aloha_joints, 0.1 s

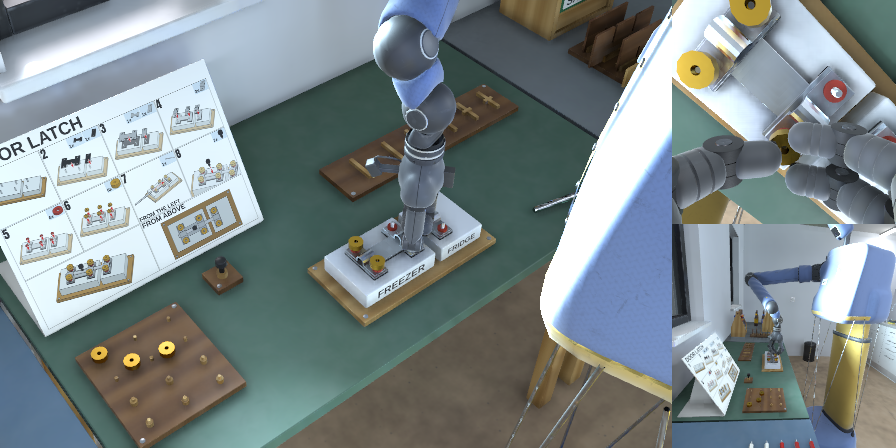R joints 83 36 -125 129 -61 -28 -113, 450 -166 79, 0 1 -100, 34 -94 0, 3, tips 0 -13 158, 15 12 160, -15 12 160. Torso joints 877. Base. Camera 48 766 1111, 36 -61 -71, -86 -52 1
[1.449, 0.634, -2.176, 2.257, -1.071, -0.496, -1.965, 0.02, 0.000, -0.013, 0.158, 0.015, 0.012, 0.160, -0.015, 0.012, 0.160, 0.877, 0.000, 0.000, 0.000]

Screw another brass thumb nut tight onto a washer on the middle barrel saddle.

[1.422, 0.648, -2.142, 2.255, -1.098, -0.504, -1.543, 0.00, 0.000, -0.010, 0.158, 0.015, 0.007, 0.160, -0.015, 0.007, 0.160, 0.877, 0.000, 0.000, 0.000]
